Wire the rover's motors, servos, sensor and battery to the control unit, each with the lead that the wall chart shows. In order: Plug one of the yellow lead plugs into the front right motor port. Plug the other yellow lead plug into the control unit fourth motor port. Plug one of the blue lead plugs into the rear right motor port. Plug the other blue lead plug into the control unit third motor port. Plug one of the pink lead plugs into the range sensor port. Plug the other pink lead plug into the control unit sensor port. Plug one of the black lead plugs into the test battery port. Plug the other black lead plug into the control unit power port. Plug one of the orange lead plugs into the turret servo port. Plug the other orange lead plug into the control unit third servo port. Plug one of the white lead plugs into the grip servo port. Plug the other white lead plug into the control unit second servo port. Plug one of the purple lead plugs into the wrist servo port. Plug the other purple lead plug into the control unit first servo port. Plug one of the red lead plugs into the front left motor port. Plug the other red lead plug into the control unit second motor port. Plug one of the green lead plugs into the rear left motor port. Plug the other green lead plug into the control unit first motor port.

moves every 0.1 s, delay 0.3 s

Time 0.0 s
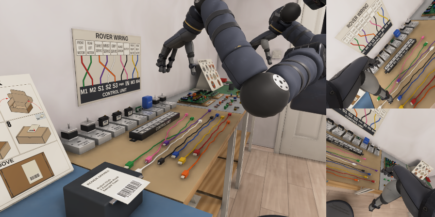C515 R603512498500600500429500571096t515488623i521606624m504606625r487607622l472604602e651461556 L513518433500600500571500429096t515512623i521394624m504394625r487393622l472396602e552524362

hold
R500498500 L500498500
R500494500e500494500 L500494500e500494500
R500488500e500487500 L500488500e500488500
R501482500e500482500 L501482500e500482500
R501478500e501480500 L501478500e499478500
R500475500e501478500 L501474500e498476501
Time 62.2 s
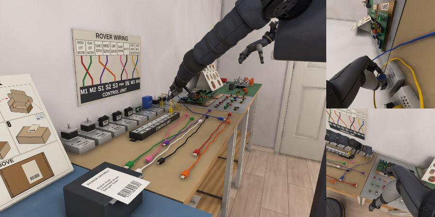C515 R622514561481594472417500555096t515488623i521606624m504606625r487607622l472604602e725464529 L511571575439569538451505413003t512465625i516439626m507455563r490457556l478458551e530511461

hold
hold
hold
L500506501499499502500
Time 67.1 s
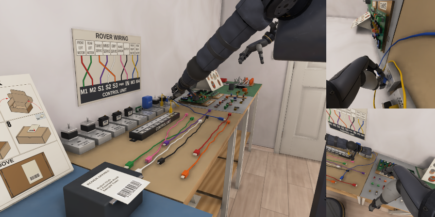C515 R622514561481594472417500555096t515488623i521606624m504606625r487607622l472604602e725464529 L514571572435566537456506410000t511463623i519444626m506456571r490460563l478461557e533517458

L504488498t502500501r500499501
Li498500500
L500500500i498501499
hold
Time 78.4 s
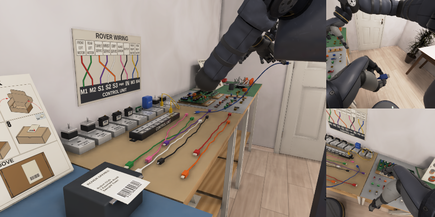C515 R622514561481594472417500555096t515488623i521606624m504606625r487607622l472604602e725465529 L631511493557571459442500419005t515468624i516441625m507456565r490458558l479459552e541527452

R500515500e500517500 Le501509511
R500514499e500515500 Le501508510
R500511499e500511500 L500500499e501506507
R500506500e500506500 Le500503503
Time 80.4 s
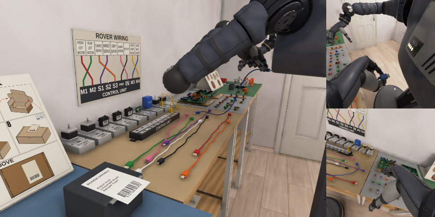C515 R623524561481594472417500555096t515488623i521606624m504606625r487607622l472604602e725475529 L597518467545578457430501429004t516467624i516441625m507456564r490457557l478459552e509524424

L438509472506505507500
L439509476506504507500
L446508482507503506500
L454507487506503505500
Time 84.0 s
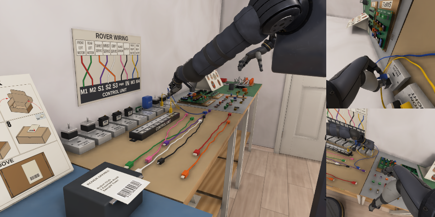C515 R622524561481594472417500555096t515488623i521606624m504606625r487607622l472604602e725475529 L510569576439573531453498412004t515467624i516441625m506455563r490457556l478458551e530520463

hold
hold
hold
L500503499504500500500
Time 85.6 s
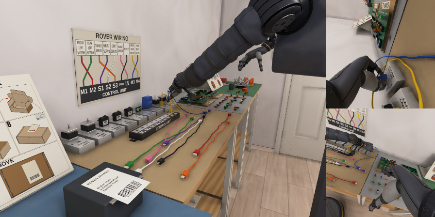C515 R623524561481594472417500555096t515488623i521606624m504606625r487607622l472604602e725475529 L511573576441571538452507413004t514467624i516441626m506455565r490457557l478459552e531524459

hold
Lt503482494i503518493
L499504499501499499500t504472488i504529485m500500501
L498505498t506466484i506534481
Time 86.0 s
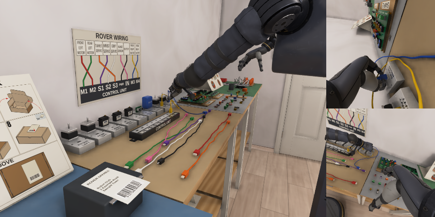C515 R623524561481594472417500555096t515488623i521606624m504606625r487607622l472604602e725475529 L511573576440570539452507413004t514467624i517442626m506455563r490457557l478458551e531524459

L498505498501499499500i506535480
L498506498501499499500m500499499
Lt508466484
Li507534481r499499499
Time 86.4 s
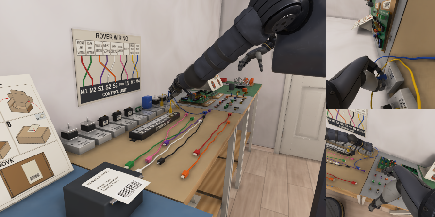C515 R623524561481594472417500555096t515488623i521606624m504606625r487607622l472604602e725475529 L511573576441570540453510412002t513466624i516442625m507455564r490457556l478458551e531525459

hold
hold
hold
hold
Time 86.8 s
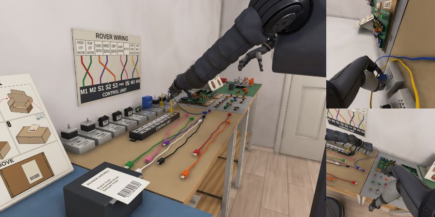C515 R623524561481594472417500555096t515488623i521606624m504606625r487607622l472604602e725475529 L511573576441570540453511412002t512466624i516442625m507455562r489457556l478458551e531526458

L497506499498499501500
L496506500
L497506499500496499500
L498506498501495498500
L499506496500502499500
L499506496499509500500t510467484
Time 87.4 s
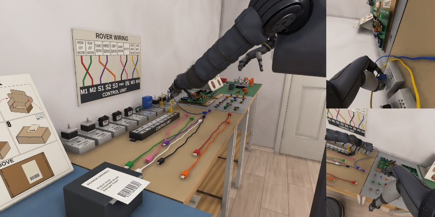C515 R623524561481594472417500555096t515488623i521606624m504606625r487607622l472604602e725475529 L510573576440570539454510412002t513466624i516442625m507455562r489457556l478458551e532525459

L499507497498505501500
L499507499497497501500
L500507500496492501500
L499507501496493501500
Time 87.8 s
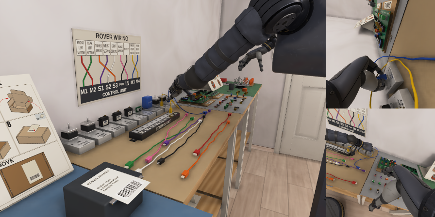C515 R623524561481594472417500555096t515488623i521606624m504606625r487607622l472604602e725475529 L511573576442570543450512414002t513465624i516442625m507455562r489457556l478458551e530525458

L498507501497501501500
L495506499498509500500
L494506498500505499500
L495506498501498498500
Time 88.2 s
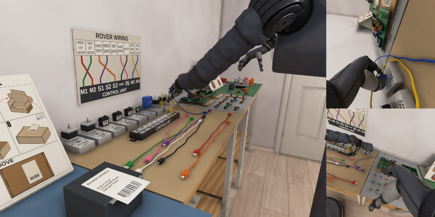C515 R623524561481594472417500555096t515488623i521606624m504606625r487607622l472604602e725475529 L511574576438570536457508410002t513466624i516442625m507455562r489457556l478458551e533526460

L498507498502496498500
L499507497501497499500
hold
L498507498
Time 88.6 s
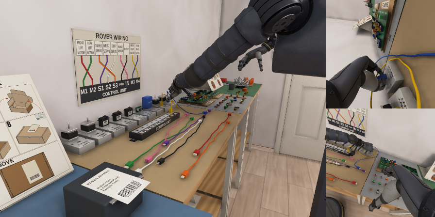C515 R622524560481594472417500555096t515488623i521606624m504606625r487607622l472604602e725475529 L510574576441570540452509413002t515465624i516442625m507455562r489457556l478458551e531525459

hold
hold
L498508499498500500500
L498510499497501501500
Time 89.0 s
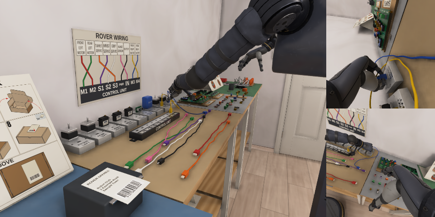C515 R623524560481594472417500555096t515488623i521606624m504606625r487607622l472604602e725475529 L510574576440570540454511412002t514465624i516442625m507455562r489457556l478458551e532526458

L498511498496501501500
L498512498496501501500
hold
L497512498
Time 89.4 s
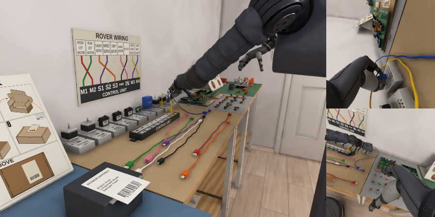C515 R623524560481594472417500555096t515488623i521606624m504606625r487607622l472604602e725475529 L510574576440570539453509412002t514465624i516442625m507455562r489457556l478458551e532526459

hold
hold
L497510497
L498509498t509473488i506530485
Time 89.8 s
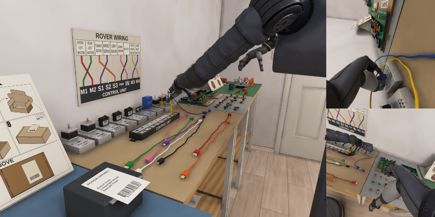C515 R623524560481594472417499555096t515488623i521606624m504606625r487607622l472604602e725475529 L510574576440569539452507413002t513465624i516442625m507455562r489457556l478458551e532525460

L498507498t508477491i505526488
L498503499t507480493i504523490
L498501499t506482494i504521492
L499500499t505483494i503520492
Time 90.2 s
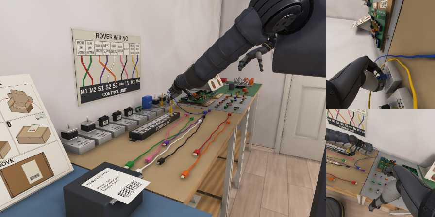C515 R623524561481594472417500555096t515488623i521606624m504606625r487607622l472604602e725475529 L510575576440570538452507412003t515466624i516442625m507455562r489457556l478458551e532525459

L500499499499500500500t504484495
L500498499t502485496
L500496500t503486496i500518493
L500495500
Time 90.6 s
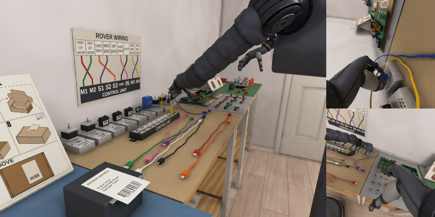C515 R623524561481594472417500555096t515488623i521606624m504606625r487607622l472604602e725475529 L510574576440570538452507412003t518466624i520441626m507455562r489457556l478458551e531525460

L501492500i500517493
L501489500499500501500t502485495
L501488501t500485495i502515494
L501490500499500501500t498485495
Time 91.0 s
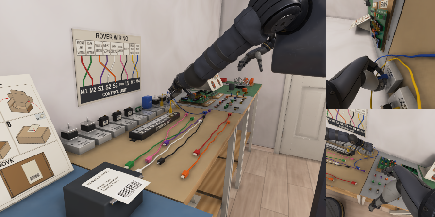C515 R622524561481594472417500555096t515488623i521606624m504606625r487607622l472604602e725475529 L510574576440571537452506412004t519467625i517442626m507455562r489457556l478458551e531525459

L501496499t496488496i502510497
L500499500499500500500t497493497i501506498
Lt498491497i501508497
Lt498490497i501510496
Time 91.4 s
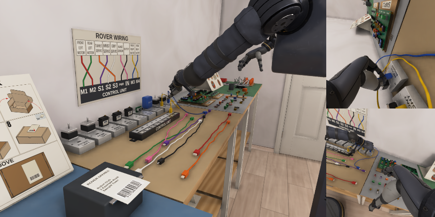C515 R622524561481594472417500555096t515488623i521606624m504606625r487607622l472604602e725475529 L510570576439570536452504412000t519463623i517447624m507455562r489457556l478458551e530523460

L501499499t499489497i502510496
Lt498493498i501507498
Lt498496499i501504499m500501502r500501502l501501501
Lm500501504r500502503l501501502
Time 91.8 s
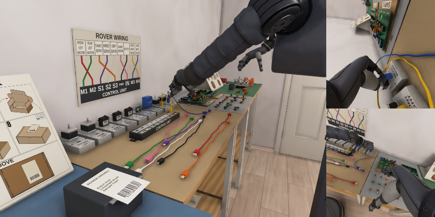C515 R622524561481594472417500555096t515488623i521606624m504606625r487607622l472604602e725475529 L510570576439571536452503412000t518462623i517447624m507455562r489457556l478458551e530523460

Li501505498l501501503
Lr500500502
Lt499500499i500500499m500500502r500500502l501501502
Lt498506500i499492500m500500502r501502503l501501504
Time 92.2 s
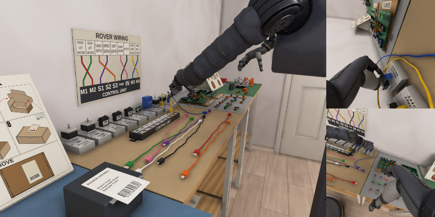C515 R622524561481594472417500555096t515488623i521606624m504606625r487607622l472604602e725475529 L511570576439571536452503412000t517462624i517447625m507456566r490458559l478459554e530523460

Lt498510501i498487501m500502505r500501503l500500503
Lt498510501i498488501m500502505l500500503
Lt499506501r500500502
Lt500502500m500500502r500500502
Lm500499502r500500502l500501501
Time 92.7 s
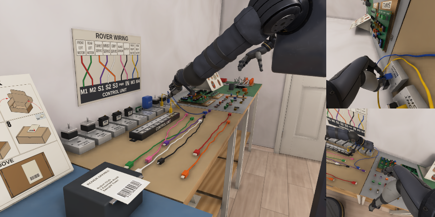C515 R622524561481594472417500555096t515488623i521606624m504606625r487607622l472604602e725475529 L511570576439571536452503412008t515470624i516437625m507457570r490460562l479460557e530523460

Lr500500502
hold
hold
L500503500
L501506501499500501500
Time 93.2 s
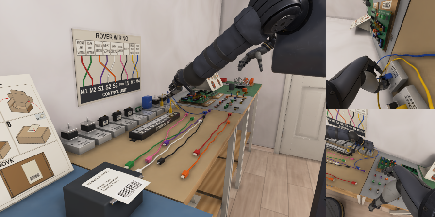C515 R622524561481594472417500555096t515488623i521606624m504606625r487607622l472604602e725475529 L511570576439571536452503412013t515473624i515433625m507457574r490460566l478461559e530523460

L501507501498500501500
L501506501
L501507500499500501500
L501507500499500501500
hold
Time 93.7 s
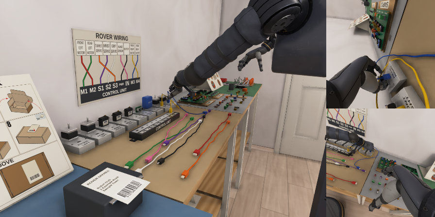C515 R622524561481594472417500555096t515488623i521606624m504606625r487607622l472604602e725475529 L511572576438571535452501412013t515473624i515433625m507457574r490460566l478461559e531523461

hold
hold
hold
Lt500499500
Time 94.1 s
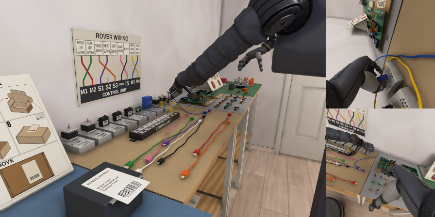C515 R622524561481594472417500555096t515488623i521606624m504606625r487607622l472604602e725475529 L511574576438570534452500412013t515473624i515433625m507457574r490460566l478461559e532523462

Lt500495500i500504500
hold
Lt500496500i500505500
Lt500501500i501505500
Li501505500
Li501505500
Li500505500
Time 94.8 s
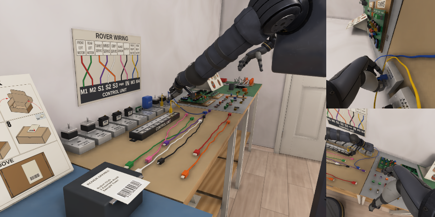C515 R622524561481594472417500555096t515488623i521606624m504606625r487607622l472604602e725475529 L511574576438570534452500412007t515469625i515437625m507457574r490460566l478461559e532523462

Li500506500
Lt501494499i501505498
Lt501487497i502511496m500500497r500500498l501499498
Lt502482495i503515494r500500497
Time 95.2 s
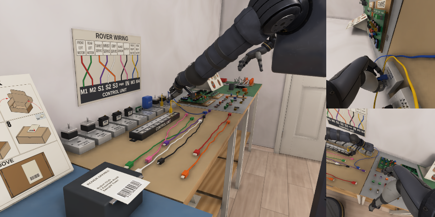C515 R623524561481594472417500555096t515488623i521606624m504606625r487607622l472604602e725475529 L511574576438570534452500412007t515471624i516441626m507457574r490460566l478461559e532523462

Lt501483495m500500497r500500497l501499497
Lm500500497r500500497
Lm500500497r500500497l500500498
Lm500500497r500500497l500500498
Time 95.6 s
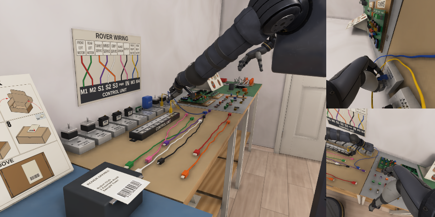C515 R622524561481594472417500555096t515488623i521606624m504606625r487607622l472604602e725475529 L511574576438570534452500412004t515469624i516443626m507456572r490460564l479460558e532523462

hold
Lm500500497r500499497l500499498
hold
Lm500500497r500499498l500499498
hold
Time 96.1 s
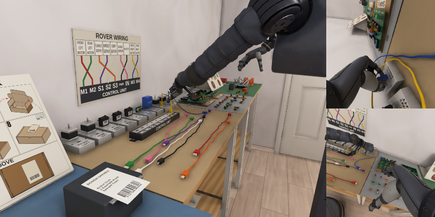C515 R622524561481594472417500555096t515488623i521606624m504606625r487607622l472604602e725475529 L511574576438570534452500412004t515468624i517443626m507456567r490459559l479460554e532523462

Lm500499498r500499498l500499498
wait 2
Lt504475491i504525489r499499501l500501501
L500501499t505465484i506534481
L500502499501500499500i507535480r500499500
L499503499502499499500t505464483l501500500
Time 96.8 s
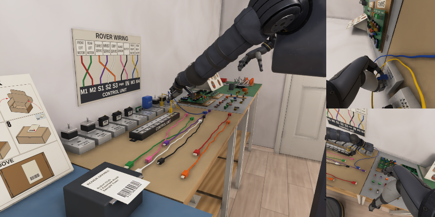C515 R622524561481594472417500555096t515488623i521606624m504606625r487607622l472604602e725475529 L511574576438570534452500412004t515468624i516443626m507455563r490458556l478458551e532523462

L499504499502498499500
L499505498502498499500l500499499
L498507498502499498500
L497509497503499498500
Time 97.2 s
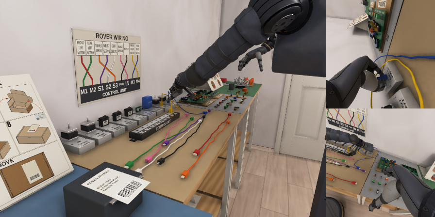C515 R623524561481594472417500555096t515488623i521606624m504606625r487607622l472604602e725475529 L511574576438570535453502412003t514467624i516443626m507455563r490457556l478459552e533524461

L496510497503498498500
L496511496502498498500t509466484
L495512496503498498500
L495513496505498497500
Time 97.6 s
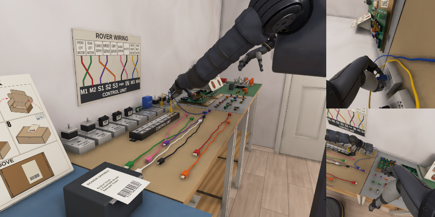C515 R623524560481594472417500555096t515488623i521606624m504606625r487607622l472604602e725475529 L511575576439570538455509411002t511466624i516443626m507455563r490457556l478458551e533526460

L495513496501498498500t511466484
L495512498493499502500
hold
L496512497498499500500
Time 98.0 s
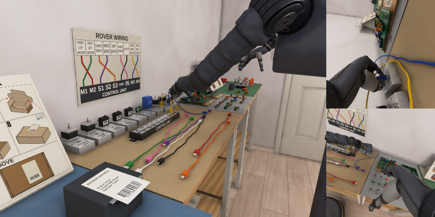C515 R623524560481594472417499555096t515488623i521606624m504606625r487607622l472604602e725475529 L511575576440569541457516411002t511466623i516443626m507455563r490457556l478458551e534528458

L495512497501499498500
L495512497
hold
Lt512466484
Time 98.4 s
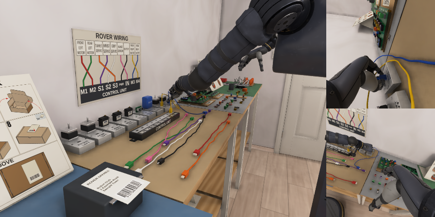C515 R623524560481594472417499555096t515488623i521606624m504606625r487607622l472604602e725475529 L511575576439569539457513411002t511466624i516443626m507455563r490457556l478458551e535528459

Lt512467486i507533482
L496511498496500500500t506483495i503517494
L497509499494501501500t499500500i500500501
L497507500493502502500t500501500i500499500
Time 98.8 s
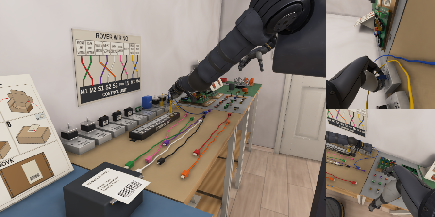C515 R623524560481594472417499555096t515488623i521606624m504606625r487607622l472604602e725475529 L511575576440569540457513411002t511466624i516443626m507455563r490457556l478458551e534528459

L499502502494503503500t500503500i500499499
L499499501495502502500t501504500i500498499
L500499500t501508500i499491499m500500502r500502502l501501502
L504494498t502506500i499490499m500503504r500502504l500501503
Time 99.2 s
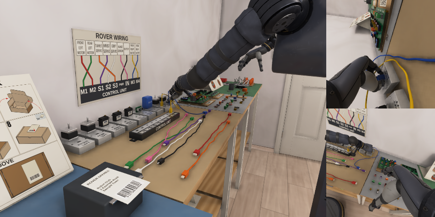C515 R622525561481594472417500555096t515488623i521606624m504606625r487607622l472604602e725475529 L511577576439570536454505411006t511469624i515440626m507455563r490457556l478458551e533525460

L511485495499501501500t503503500i500493499m500501507r500503504l500501504
L518475490498501501500i500499500m500500504r500501506l501503504
L525468486498501501500m499499506l501502504
L528464484r500499503l501501504
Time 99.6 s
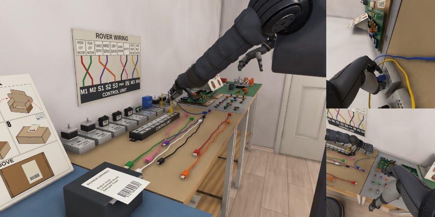C515 R622524561481594472417500555096t515488623i521606624m504606625r487607622l472604602e725475529 L512575575438571535453503412016t513475624i515431625m507457566r490459559l478459553e533525461

L528464484m500500502r500500502l500500502
L524469486m500500502r500500502l500500502
L519476490
L511486494
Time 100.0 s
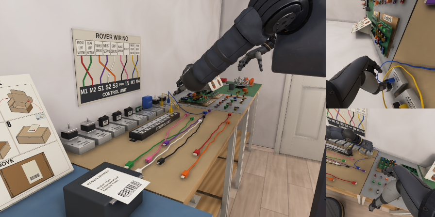C515 R623524561481594472417500555096t515488623i521606624m504606625r487607622l472604602e725475529 L524560569438570534452500412016t514475624i515431625m506457573r490459565l479461559e529528453

L504494497
hold
L500500500
hold
